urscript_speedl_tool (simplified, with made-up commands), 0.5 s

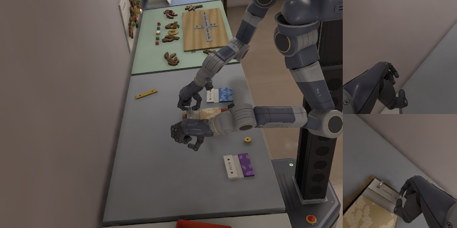R -42 900 1210, 0 100 0, -100 0 0, 3, tips 18 34 106, 18 59 107, 7 44 74, -10 40 66, -21 39 59. L -73 781 865, -54 84 -4, 81 51 -28, 22, tips 16 -21 107, 17 -72 108, 6 -44 74, -10 -40 66, -22 -39 60. Base. Camera 944, -8 60 80, 99 14 0

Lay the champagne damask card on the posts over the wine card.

right: speedl(in_tool([0.000, 0.000, 0.032, 0.00, 0.00, 0.00]), a=5)
right: rq_move(243)
right: set_thumb([0.000, 0.000, 0.000])
right: set_index([0.000, 0.004, 0.000])
right: set_middle([0.000, 0.000, 0.000])
right: set_ring([0.000, 0.000, 0.003])
right: set_little([0.000, 0.000, 0.000])
left: speedl(in_tool([0.000, 0.000, 0.000, 0.00, 0.00, 0.00]), a=5)
left: rq_move(197)
left: set_thumb([0.000, 0.000, 0.000])
left: set_index([0.000, 0.000, 0.000])
left: set_middle([0.000, 0.000, 0.000])
left: set_ring([0.000, 0.000, 0.000])
left: set_little([0.000, 0.000, 0.000])
set_base([0.000, 0.000, 0.000])
